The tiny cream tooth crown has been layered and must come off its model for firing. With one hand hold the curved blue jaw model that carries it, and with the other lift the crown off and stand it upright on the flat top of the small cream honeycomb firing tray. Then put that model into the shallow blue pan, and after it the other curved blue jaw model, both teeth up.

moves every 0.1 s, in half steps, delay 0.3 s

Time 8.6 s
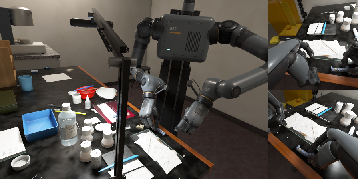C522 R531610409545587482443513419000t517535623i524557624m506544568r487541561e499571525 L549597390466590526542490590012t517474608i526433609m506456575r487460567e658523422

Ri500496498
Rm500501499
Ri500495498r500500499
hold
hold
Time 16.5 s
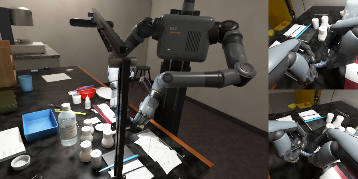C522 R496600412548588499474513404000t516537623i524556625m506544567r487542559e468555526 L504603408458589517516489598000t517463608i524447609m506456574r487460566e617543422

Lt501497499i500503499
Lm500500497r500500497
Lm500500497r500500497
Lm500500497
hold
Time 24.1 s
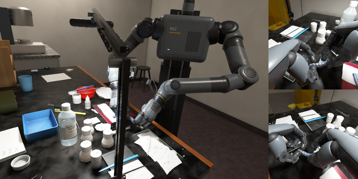C522 R496600412548588499474513404000t517537623i524556624m506544567r487542559e467555526 L504604408442580518521493597000t517466608i525445610m506456575r487460567e625548426

Lm500500497r500500497
Lt500498499i500502499m500500497r500500497
Lm500500497
Lr500499498
L501498499
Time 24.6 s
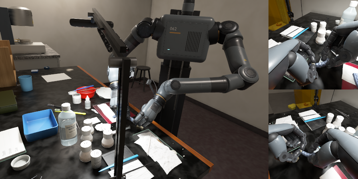C522 R496600412548588499474513404000t517537623i524556624m506544567r487542559e467555526 L504604408442580518521493597000t517464607i525446608m506456572r487460564e625548426

L503494500t501499500
L503490500
L503488500
L501486501
L501484501
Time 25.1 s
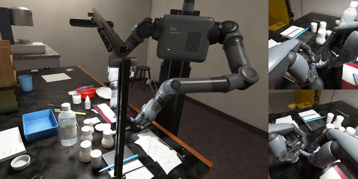C522 R496600412548588499474513404000t517537623i524556624m506544567r487542559e467555526 L504604408442580518521493597000t517465607i525446608m506456569r487459561e625548426

L503482500
L506482500
L503488500
hold
hold
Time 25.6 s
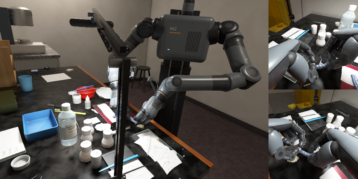C522 R496600412548588499474513404000t517537623i524556624m506544567r487542559e467555526 L504600408442580518521493598000t518465607i525447608m506456569r487459561e626547425

hold
R484498488 L509500505498490490500
R469496474500502500500 L519500509496480480500
R464490456500504500500 L522500512498476476500e477496495
R470486445500504500500 L520504511499476475500e468480484
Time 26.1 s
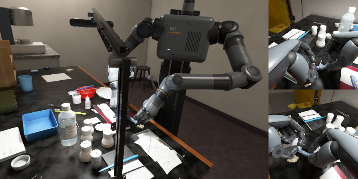C522 R496600412548588499474513404000t517537623i524556624m506544567r487542559e467555526 L505598408443580518520493598000t518465607i525447608m506456569r487459561e627546424

R482486443500504500500 L517508508499478475500e460472479
R494488454500504500500 L516514506498478476500e453472481
R500492473 L513516507498476476500t500497499i500503499e446474485
R500494492 L507520507499478477500m500500499e442474490
L503524506499484480500e449478494
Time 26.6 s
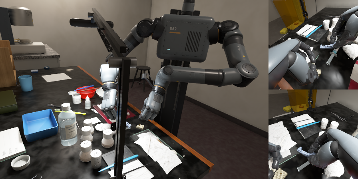C522 R489597399548588498471514405000t517537623i524556624m506544567r487542559e464555515 L511600410459591506498493600000t518465607i525447608m506456569r487459561e620543422

L503526503498490487500r500500499e460482496
L503518500500494494500t500498499e479488497
Lr500500501
Lm500500501r500500501
hold
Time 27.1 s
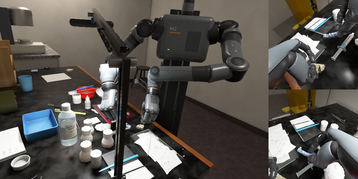C522 R489596397548588497470514405000t517537623i524556624m506544567r487542559e464556512 L513606411474596499482497598000t517465607i524447609m506456568r487459560e607537420

L499502501
L501510501
L503520503e494496500
L501522501e490490496
L500518500e490490496
L501516501e491492498
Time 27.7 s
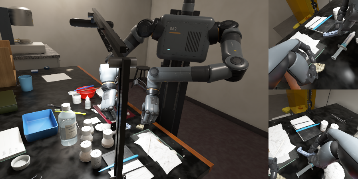C522 R489596397548588497470514405000t517537623i524556624m506544567r487542559e464556512 L513608411474597499481496598000t517465607i524447609m506456569r487459561e606537420

L501510499e493490496
hold
hold
hold
L500500503e496494499
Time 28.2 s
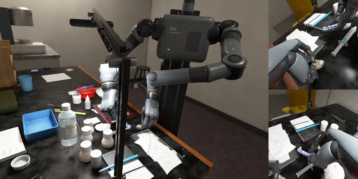C522 R489596397548588497470514405000t517537623i524556624m506544567r487542559e464556512 L513612411474596499481496598000t517465607i524447609m506456569r487459561e604535419

L500502503e491490498
L500502500
hold
hold
hold
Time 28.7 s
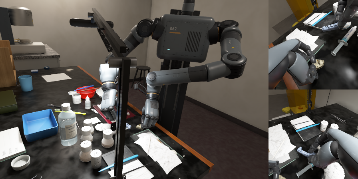C522 R489596397548588497470514405000t517537623i524556624m506544567r487542559e464556512 L513613411474596499481496598000t517465607i524447609m506456569r487459561e603533419

L500502500e496494499
Le493490496
hold
L500502500
hold
hold
